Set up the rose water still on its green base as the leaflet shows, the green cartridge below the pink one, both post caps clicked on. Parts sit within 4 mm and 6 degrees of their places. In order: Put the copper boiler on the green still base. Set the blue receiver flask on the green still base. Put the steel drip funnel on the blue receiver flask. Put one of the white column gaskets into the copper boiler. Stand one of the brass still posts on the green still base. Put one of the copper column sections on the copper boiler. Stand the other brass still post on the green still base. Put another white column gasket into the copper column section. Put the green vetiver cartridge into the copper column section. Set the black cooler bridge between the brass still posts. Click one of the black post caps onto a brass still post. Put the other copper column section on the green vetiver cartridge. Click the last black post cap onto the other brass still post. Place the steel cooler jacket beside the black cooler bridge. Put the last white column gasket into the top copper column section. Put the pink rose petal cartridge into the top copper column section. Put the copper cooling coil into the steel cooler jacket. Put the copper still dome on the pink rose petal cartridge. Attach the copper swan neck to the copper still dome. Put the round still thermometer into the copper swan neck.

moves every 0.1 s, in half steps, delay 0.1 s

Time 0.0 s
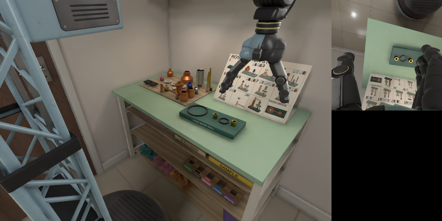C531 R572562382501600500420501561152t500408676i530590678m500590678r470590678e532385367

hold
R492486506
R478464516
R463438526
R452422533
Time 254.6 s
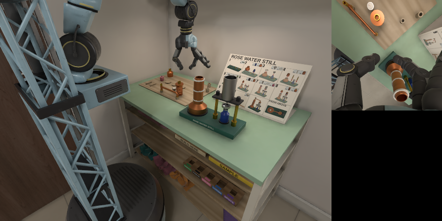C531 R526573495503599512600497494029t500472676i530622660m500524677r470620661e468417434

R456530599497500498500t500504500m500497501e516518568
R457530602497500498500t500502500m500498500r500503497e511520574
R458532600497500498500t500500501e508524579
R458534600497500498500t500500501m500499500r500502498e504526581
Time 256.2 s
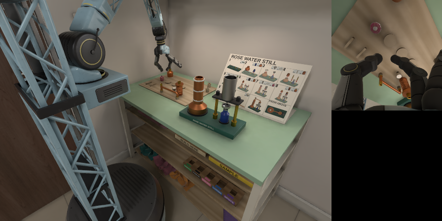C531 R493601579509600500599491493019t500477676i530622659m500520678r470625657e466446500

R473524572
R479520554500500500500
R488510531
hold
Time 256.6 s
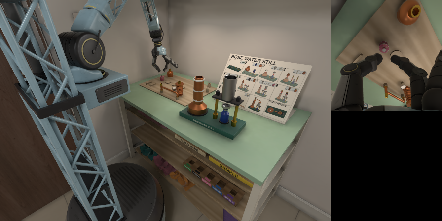C531 R487606592510600499599490494019t500477676i530622659m500520678r470625657e464456510

hold
hold
R498504499
R498520499501500498500
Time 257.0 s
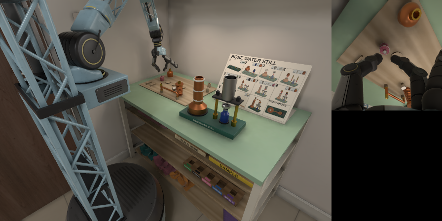C531 R487606593510600499599490494019t500477676i530622659m500520678r470625657e464457511

R498538499
R498546499501498498500
R500540500
R501530498
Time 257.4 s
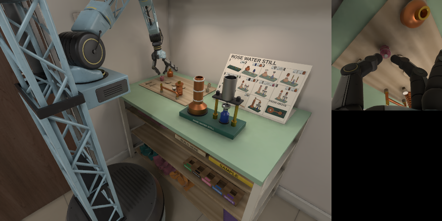C531 R487613593511599500599489494019t500477676i530622659m500520678r470625657e463460514

R500524500
R500514500
R500504500
hold
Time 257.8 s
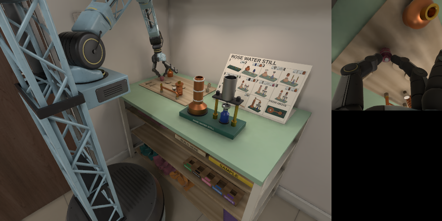C531 R487617593511599500599489494019t500478676i530622659m500520678r470625657e463463516

R501502498
hold
hold
R500498500t500500499
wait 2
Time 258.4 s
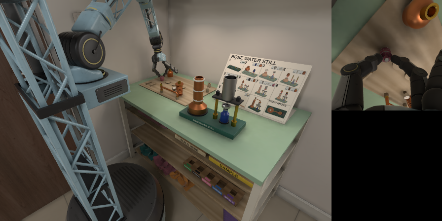C531 R487617593511599500599489494019t500478676i530622659m500520678r470625657e463463516

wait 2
Rt500502500i500503497m500497500
Rt500503500m500496500
Rt500503501m500495500
Rt500503501i500503497m500495500
Rt500504500m500495500
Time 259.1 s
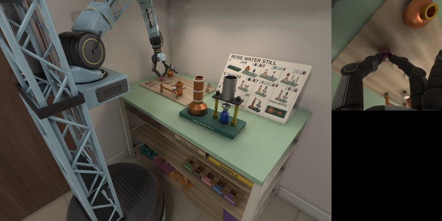C531 R487617593511599500599489494013t500480676i530621660m500516678r470625657e463463516

Rt500505500m500501500
Rt500505500m500501500
Rt500501500m500497499
Rt500501499i500503498m500490497r500497502
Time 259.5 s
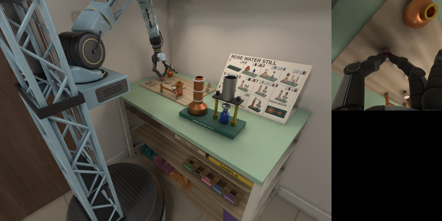C531 R487616593511599500599489494010t500484676i530621661m500517679r470625657e463463516

Rt500503498i500498501m500485495r500493506
Rt500505497i500494505m500487495r500493506
Rt500506498i500492506m500489496r500492506
R500500500i500492506r500492506
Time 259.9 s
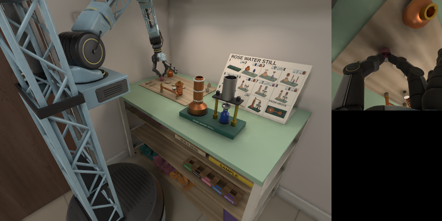C531 R487616593511599500599489494007t500483675i530618663m500513678r470619662e463463516

R500498500i500492506r500492506
R500492500i500492505r500492505
R500488500i500492505r500492505
R501480498t500507497i500496503r500492505
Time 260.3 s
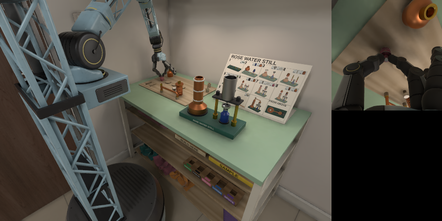C531 R487616593511599500599489494007t500483676i530608670m500513678r470609669e463462516

R501478498i500495503r500492505
R500472500i500497502r500492504
R500472500i500501499r500495502
R500480500t500506498r500497501
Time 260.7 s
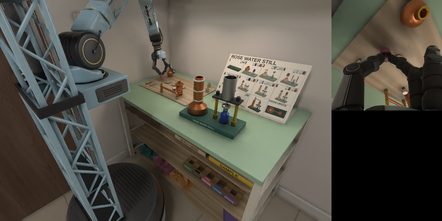C531 R487611593511599500599489494007t500483675i530600675m500513678r470599675e463460514

Rr500496501
R500500500
R500500500
hold
R505494486
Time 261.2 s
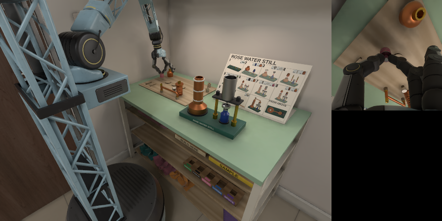C531 R487609593511599500599489494007t500483676i530602674m500513678r470594676e462458513

R514484463
R525470437e520458455
R532460420
R537456406
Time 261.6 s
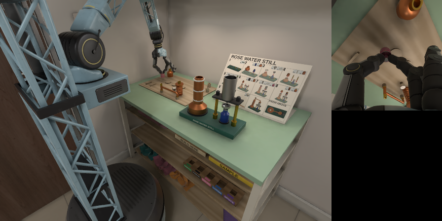C531 R489606586511599500599489494007t500483676i530602674m500513678r470594676e464454508

R536454401499500502500
R539452397
R540454396
R541454394
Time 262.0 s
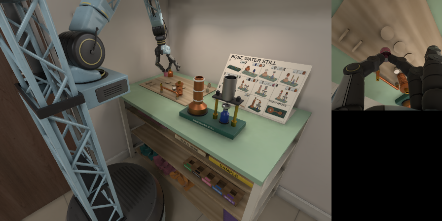C531 R497597567511599500599489494007t500483676i530602674m500513678r470594676e466441494

R540452396
R542452397e509454415
R542454397498500503500e507456414
R541454394e502458415
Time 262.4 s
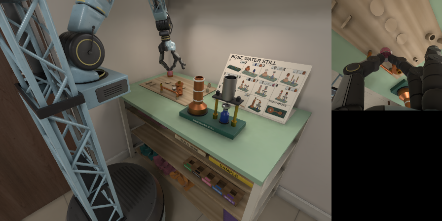C531 R505588546511599500599489494007t500483676i530602674m500513678r470594676e467430478

R540454396e494460419
R540454396e488462420
R542454397e484466422
R542454397
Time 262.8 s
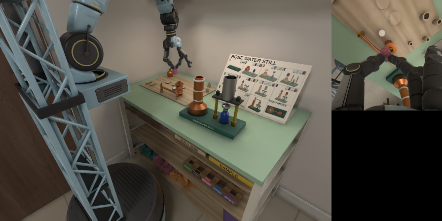C531 R513579524510600500599490495007t500483676i530602674m500513678r470594676e466422461

R540454396499502502500
R541456394
R541456394
R540456396
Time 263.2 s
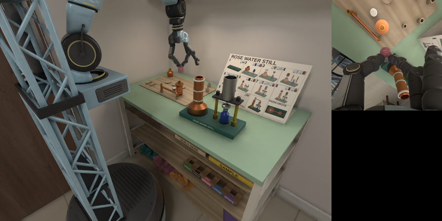C531 R522569503509600500599491494007t500483676i530602674m500513678r470594676e461416446

R542456397499500502500
R541460394
R542466393
R540474396
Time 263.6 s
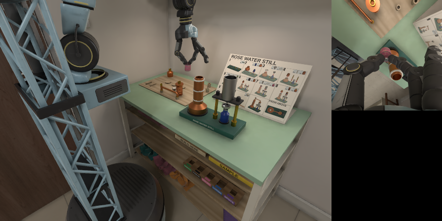C531 R530561482508600500599492494007t500483676i530602674m500513678r470594676e455412435

R539484400
R534494411
R527504428
R518506451
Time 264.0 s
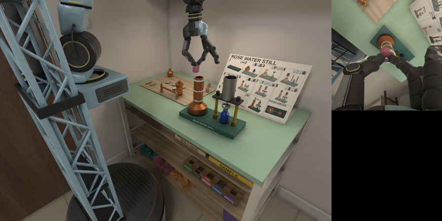C531 R537557462508600500599492494007t500483676i530602674m500513678r470594676e453411429

R509504477
hold
hold
hold
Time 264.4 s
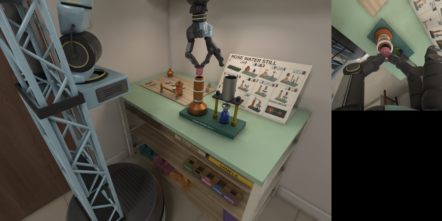C531 R540558455508600499599492494007t500483676i530602674m500513678r470594676e454411427

R500510503497500500500
R500518503496500499500
R500520503
R500516500
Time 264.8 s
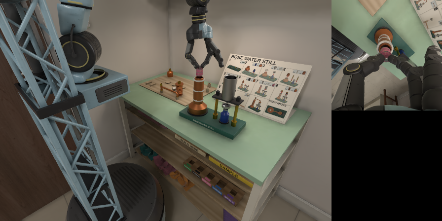C531 R540560456508600498599492494007t500483676i530602674m500513678r470594676e455411428

R498514499
R500514500
hold
R500502500
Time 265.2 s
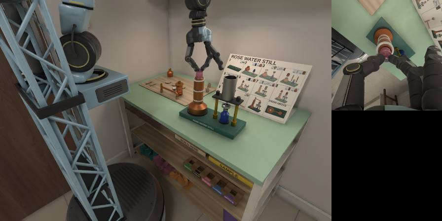C531 R540563456508600497599491494007t500483676i530602674m500513678r470594676e457412429

hold
hold
R500512500501500498500
R498526499e519506494
R497530500e523508495
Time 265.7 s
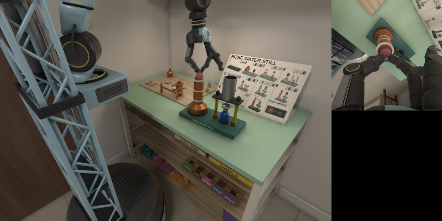C531 R540564456509600498599491494007t500483676i530602674m500513678r470594676e458412429

R500524500e520506500
R499518502e514504505
R500514500
R500508500
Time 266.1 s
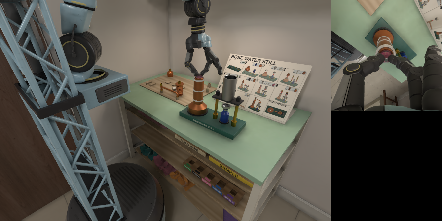C531 R540569456509600498599491494007t500483676i530602674m500513678r470594676e462414429

hold
hold
R500500500t500503499i500503498m500495498
R500498500t500499500i500501500m500499500
R500498500m500501500
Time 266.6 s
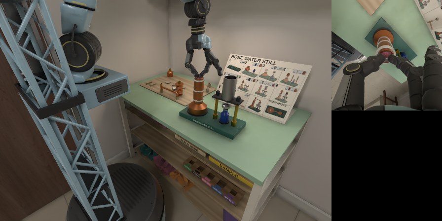C531 R540570456509600498599491494007t500483675i530602674m500513678r470594676e463414429

R498496499t500499500
R498494499t500499500m500501500
R500488500t500499500m500501500r500502499
R500482500t500495500i500504497m500506500r500507497
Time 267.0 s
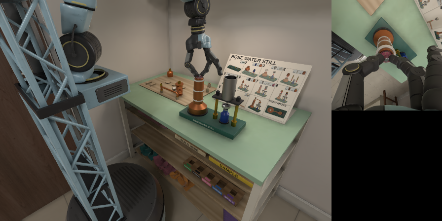C531 R540569456509600498599491494010t500481676i530603674m500515679r470594676e462414429

R500476500t500492500i500513491m500509500r500515492
R500466500t500494500i500514491r500521488
R500462500i500514490m500504500r500519488
R500472500i500511491r500515489
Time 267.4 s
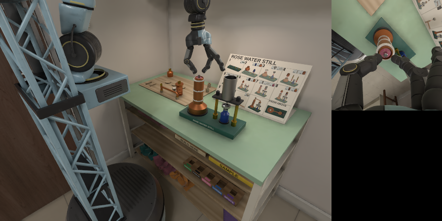C531 R540564456509600498599491494023t500476676i530613667m500522679r470607669e458412428

Ri500505495r500509493
Ri500505496r500506495
Ri500505496
Ri500505496
